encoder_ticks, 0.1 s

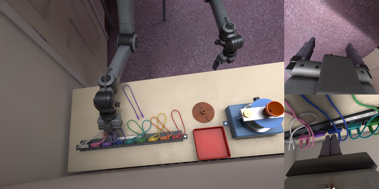R joints 26 15 36 80 -13 -70 1, 604 -619 838, 58 -29 -77, 44 90 0, 7. L joints 5 -1 -17 89 6 -94 12, 445 130 629, 0 0 -100, 0 -100 0, 94. Torso joints 339. Base. Camera 791 -454 1638, -37 5 -93, 43 89 -12
2343,2219,2456,2964,1895,1249,2058,7,2100,2036,1850,3059,2114,984,2180,94,339,0,0,2048

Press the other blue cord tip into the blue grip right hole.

2346,2220,2456,2958,1895,1252,2058,0,2100,2036,1851,3059,2114,984,2180,94,339,0,0,2048
